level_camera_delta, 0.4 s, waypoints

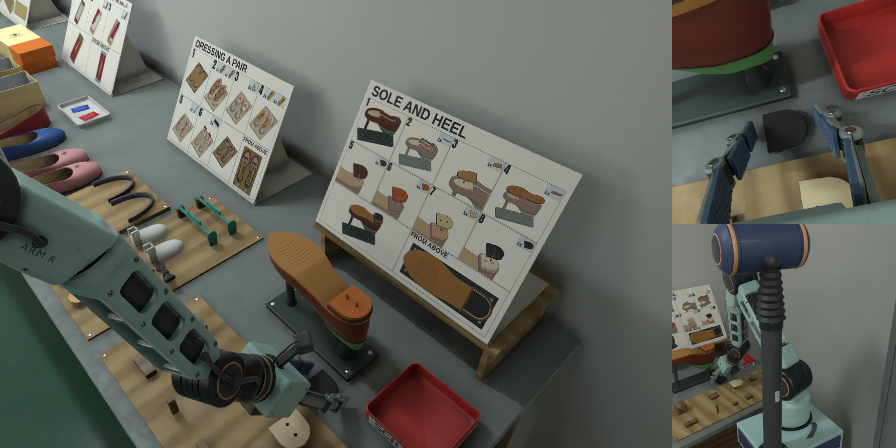R -31 769 474, 45 78 43, 69 0 -73, 75. Base. Camera 797, 0 66 75, 100 1 0

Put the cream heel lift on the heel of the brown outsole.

R488453480498502502500 B500500500
